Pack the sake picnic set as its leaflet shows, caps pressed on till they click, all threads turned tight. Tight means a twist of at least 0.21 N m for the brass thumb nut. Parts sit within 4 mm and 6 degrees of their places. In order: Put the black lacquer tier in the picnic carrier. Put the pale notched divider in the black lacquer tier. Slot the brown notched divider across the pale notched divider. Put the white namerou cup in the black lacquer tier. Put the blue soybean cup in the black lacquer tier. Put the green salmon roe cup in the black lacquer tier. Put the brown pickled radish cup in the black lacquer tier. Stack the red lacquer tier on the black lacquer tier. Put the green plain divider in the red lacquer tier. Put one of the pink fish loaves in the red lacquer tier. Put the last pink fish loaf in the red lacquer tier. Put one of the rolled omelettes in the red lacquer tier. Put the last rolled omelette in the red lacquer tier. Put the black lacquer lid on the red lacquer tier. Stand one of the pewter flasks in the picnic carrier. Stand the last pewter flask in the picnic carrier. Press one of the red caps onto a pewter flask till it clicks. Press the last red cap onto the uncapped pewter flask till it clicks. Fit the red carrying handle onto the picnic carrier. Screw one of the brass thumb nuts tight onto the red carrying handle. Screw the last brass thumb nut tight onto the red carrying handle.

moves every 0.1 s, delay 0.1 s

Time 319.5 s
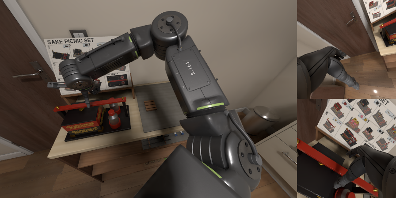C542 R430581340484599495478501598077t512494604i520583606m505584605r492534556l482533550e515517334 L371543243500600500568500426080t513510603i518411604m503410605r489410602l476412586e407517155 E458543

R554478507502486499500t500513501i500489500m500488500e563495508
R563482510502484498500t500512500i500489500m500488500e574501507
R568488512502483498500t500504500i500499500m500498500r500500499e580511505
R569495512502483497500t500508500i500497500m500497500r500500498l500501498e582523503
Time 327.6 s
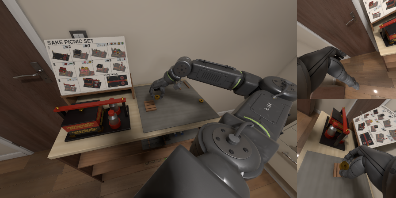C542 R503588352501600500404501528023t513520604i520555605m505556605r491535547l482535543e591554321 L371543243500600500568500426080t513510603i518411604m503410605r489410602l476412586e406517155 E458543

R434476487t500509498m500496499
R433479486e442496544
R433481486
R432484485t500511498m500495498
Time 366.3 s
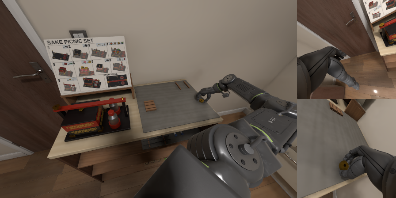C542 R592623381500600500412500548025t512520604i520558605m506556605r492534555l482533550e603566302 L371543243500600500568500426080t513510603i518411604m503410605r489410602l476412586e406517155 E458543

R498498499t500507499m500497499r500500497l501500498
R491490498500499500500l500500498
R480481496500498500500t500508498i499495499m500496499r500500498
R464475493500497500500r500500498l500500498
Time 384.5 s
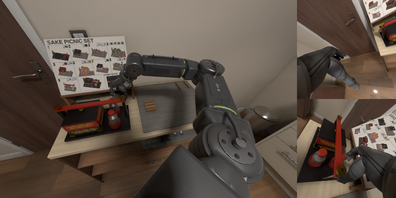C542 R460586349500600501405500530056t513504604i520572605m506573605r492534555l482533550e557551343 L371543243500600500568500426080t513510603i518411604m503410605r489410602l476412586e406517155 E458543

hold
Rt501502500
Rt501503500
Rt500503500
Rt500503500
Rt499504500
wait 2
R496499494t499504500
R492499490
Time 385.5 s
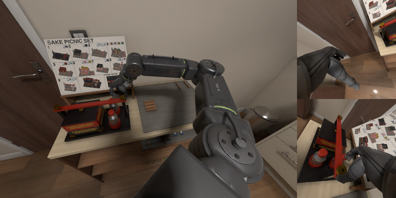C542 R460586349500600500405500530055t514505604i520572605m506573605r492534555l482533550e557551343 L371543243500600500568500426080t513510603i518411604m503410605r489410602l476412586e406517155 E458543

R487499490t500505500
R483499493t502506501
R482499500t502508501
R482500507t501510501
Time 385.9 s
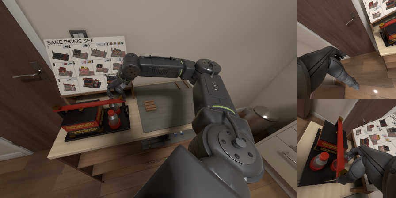C542 R457586347500600500405500530059t513501604i520572605m506573605r492534555l482533550e553551344 L371543243500600500568500426080t513510603i518411604m503410605r489410602l476412586e406517155 E458543

R488500514t499511500
R494500517t496510500
R503500518t494506500
R509500516t493501500
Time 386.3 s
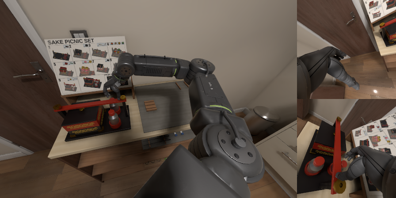C542 R452586350501600500405501530049t518511605i520572605m506573605r492534555l482533550e549551346 L371543243500600500568500426080t513510603i518411604m503410605r489410602l476412586e407517155 E458543

R515499511t498496500
R518499505t499492500
R518499498
R517500492t501491500e517497495
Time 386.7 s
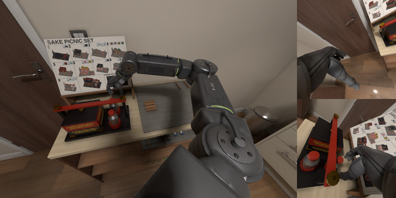C542 R456586354500600500405500530047t511513605i520572605m506573605r492534555l482533550e552552345 L371543243500600500568500426080t513510603i518411604m503410605r489410602l476412586e406518154 E458543

R513500485t502491500
R507499482t504491499
R499499480t505494499
R493500482
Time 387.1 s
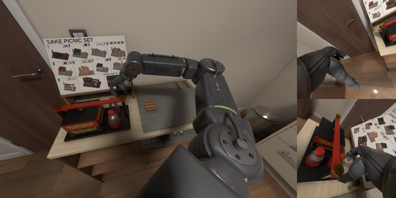C542 R460586351500600501405500530056t511504604i520572605m506573605r492534555l482533550e557550343 L371542243500600500568500426080t513510603i518411604m503410605r489410602l476412586e406517154 E458543

R487500487t502501500
R483500493t499503501
R482499501t499504501
R484499508t498504501
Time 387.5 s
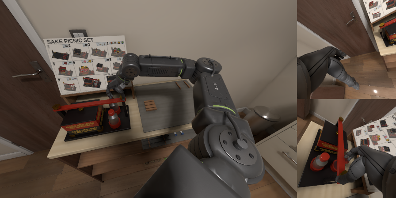C542 R456586346500600500405500530058t514502604i520572605m506573605r492534555l482533550e553550344 L371543243500600500568500426080t513510603i518411604m503410605r489410602l476412586e406517155 E458543

R489499514t498507500
R494500519t496508500
R502500520t493508500
R510501519t491504500
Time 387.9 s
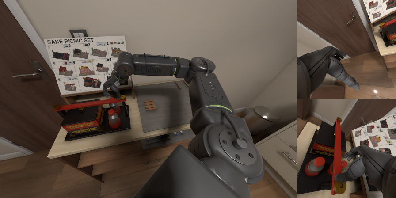C542 R452586350501600500405500530054t519506604i520572605m506573605r492534555l482533550e549550346 L371543243500600500568500426080t513510603i518411604m503410605r489410602l476412586e407517155 E458543

R518500514t492500500
R521499506t495498500
R520499497t500496500
R517499491t503496500
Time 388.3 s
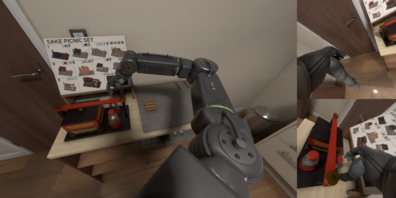C542 R456586355500600500405500530050t509510605i520572605m506573605r492534555l482533550e552551344 L371542243500600500568500426080t513510603i518411604m503410605r489410602l476412586e406517154 E458543

R512500485
R507500482t503498500
R499500480t503499500
R493499482t504500500
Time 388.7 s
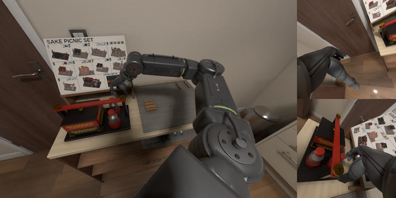C542 R460586351500600501405500530054t510506604i520572605m506573605r492534555l482533550e557551343 L371543243500600500568500426080t513510603i518411604m503410605r489410602l476412586e406517155 E458543

R486499486
R482499493t503502500
R481500501t502504500
R483500508e483496504
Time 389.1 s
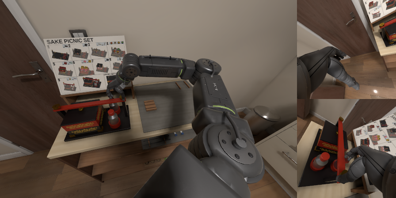C542 R456586346500600500405500530057t514503604i520572605m506573605r492534555l482533550e553551345 L371543243500600500568500426080t513510603i518411604m503410605r489410602l476412586e406517155 E458543

R488500514t499505500
R495499518t497504500
R503499519t494503500
R510499518t493501500
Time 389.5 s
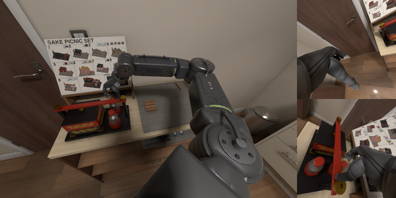C542 R452587350501600500405501530052t518508604i520572605m506573605r492534555l482533550e549551346 L371543243500600500568500426080t513510603i518411604m503410605r489410602l476412586e406517155 E458543

R517500513t493498500
R520500506t495496500
R521500498t498495500
R518499491t500495500
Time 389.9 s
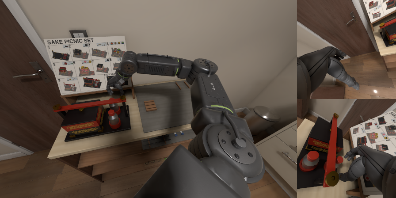C542 R455587355500600500405500530050t511510604i520572605m506573605r492534555l482533550e552551345 L371543243500600500568500426080t513510603i518411604m503410605r489410602l476412586e406518154 E458543

R513499485t502497500
R508499482t503499500
R504500486
hold
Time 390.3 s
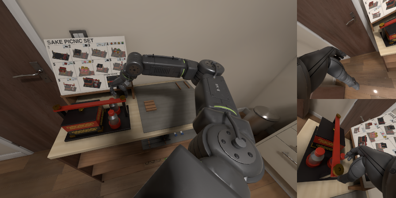C542 R460587351500600501405500530055t511505604i520572605m506573605r492534555l482533550e557552343 L371543243500600500568500426080t513510603i518411604m503410605r489410602l476412586e406517155 E458543

Rt503501500
Rt501501500
hold
hold
hold
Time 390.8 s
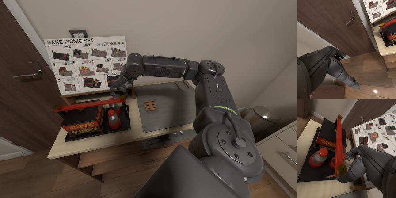C542 R460587349500600500405500530055t513505604i520572605m506573605r492534555l482533550e557552343 L371543243500600500568500426080t513510603i518411604m503410605r489410602l476412586e406517155 E458543

R500499499
hold
hold
Rt499501500
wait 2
R507499497500494500500i500495500m500495500
R513499495500487500500t500501500
R513499495500474500500i500495500m500495500
R509499497500463501500t501505500i500499500m500499500
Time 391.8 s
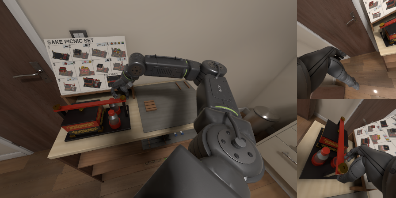C542 R463587348501600500402500521050t512506604i520568605m506569605r492534555l482533550e559552343 L371543243500600500568500426080t513510603i518411604m503410605r489410602l476412586e406517155 E458543

R503499499499456501500t501511500i499497500m500497500r500500499l500500499
R501499499499453501500t500505500i500499500m500499500r499500500l501500500e485503505
R500499499500453500500t500503500i500497500m500497500
R500499499500455501500t500499500i501500500m499500500r500500501l500500501
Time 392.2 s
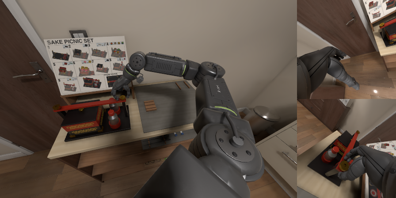C542 R464587348500600500404500472040t513513604i520566605m506566605r492534555l482533550e558553343 L371543243500600500568500426080t513510603i518411604m503410605r489410602l476412586e406517155 E458543

R500499499500468501500m499500500
Ri500501500m500501500
R501499499500494500500
hold
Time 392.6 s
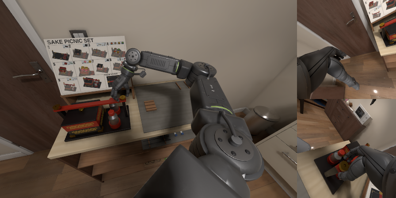C542 R464586348499600499419499441041t513512604i520566605m505566605r492534556l482533550e552554345 L371543243500600500568500426080t513510603i518411604m503410605r489410602l476412586e406517154 E458543

hold
R501500500
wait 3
Rt500503500i500497500m500497500
Rt500505500i500495500m500495500
Ri500495500m500495500
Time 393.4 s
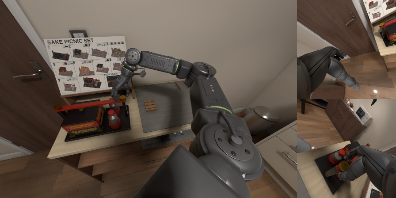C542 R464586348500600499420499440040t513513604i520566605m505566605r492534556l482533550e551554345 L371543243500600500568500426080t513510603i518411604m503410605r489410602l476412586e406517154 E458543

Rt500504500i500495500m500495500
Rt500504500i500495500m500495500
Ri500495500m500495500
Rt500504500i500495500m500495500
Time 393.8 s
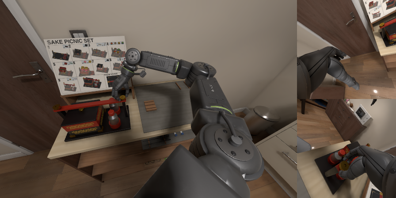C542 R464586348500600499420499440029t513518604i520559605m505559605r492534556l482533550e551554345 L371543243500600500568500426080t513510603i518411604m503410605r489410602l476412586e406517154 E458543

Rt500504500i500499500m500499500
Rt499500500i500498500m500499500
Rt500507498i499495498m500496498r500500499l500500499
Rt501514497i499491498m500492497r500500497l501500498
Rt502519495i498489497m500489496
R501499500500501500500l501500498
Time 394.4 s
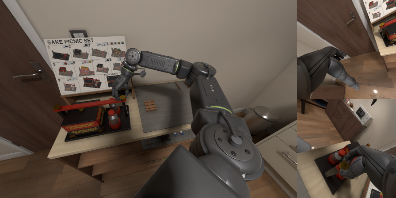C542 R464586348500600499420499440022t513522604i520556605m506556605r492534553l482533549e552554345 L371543243500600500568500426080t513510603i518411604m503410605r489410602l476412586e406517155 E458543

R501499500500508500500t501519494i498489497m499489496r500500498l501500498
R501499500501515500500r500500498
R501499500501521500500r500500498l500500498
R501499500500523500500r500500498l500500498
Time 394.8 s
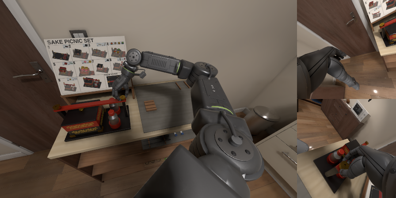C542 R464586348500600500414500449021t513522604i520555606m505556605r492534552l483533547e553554345 L371543243500600500568500426080t513510603i518411604m503410605r489410602l476412586e406517155 E458543

R501499500500524500500
R501499500500524500500r500500498l500500498e512495496
R501499500500524500500
R501499501500524501500
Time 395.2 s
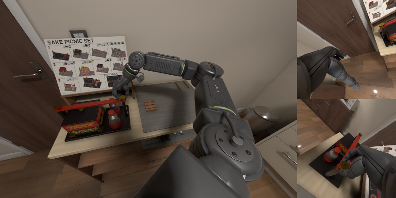C542 R464587348500600500404500474021t511522604i520555605m505556605r492534549l482533545e557554344 L371543243500600500568500426080t513510603i518411604m503410605r489410602l476412586e406518155 E458543

R501500501500524501500t504518494r499501499l500501499
R501499501500525500500
R501499501500525500500
R501499501500525500500
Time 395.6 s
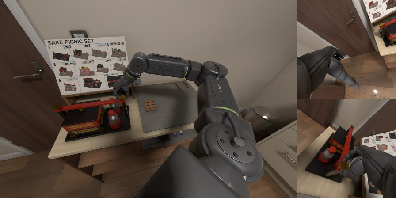C542 R464587348500600500400500501021t510522604i520554605m505557605r491534548l482534543e560553343 L371544243500600500568500426080t513510603i518411604m503410605r489410602l476412586e406518155 E458543

R502499501500524500500t506519494r500501499l500501499
R502499501500524500500
R502499501500525500500t508519494i498491497e499493500
R502499501501524500500
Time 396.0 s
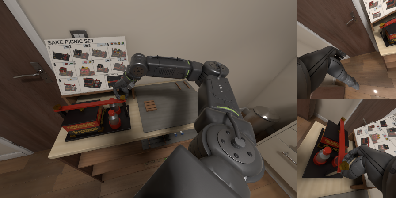C542 R464587348500600499404500528021t509522604i521554605m505557606r491535547l482535543e561552342 L371544243500600500568500426080t513510603i518411604m503410605r489410602l476412586e406518155 E458543

R502499501501520500500t510519494m499488495r500501499
R502499501500515500500
R502499501500511500500t512519495i497490497m500488496
R501499500500509500500
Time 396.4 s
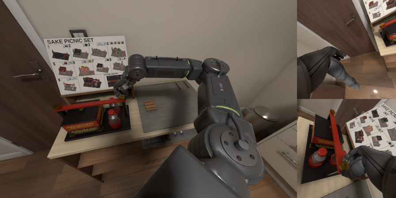C542 R464586348500600500412500548020t509522604i521555605m504555605r492536547l482535542e560550342 L371543243500600500568500426080t513510603i518411604m503410605r489410602l476412586e406517155 E458543

R501499499500508500500t511519494i497488496m500492497
R501499499500509500500
R501500499500514500500
R501500498500518500500
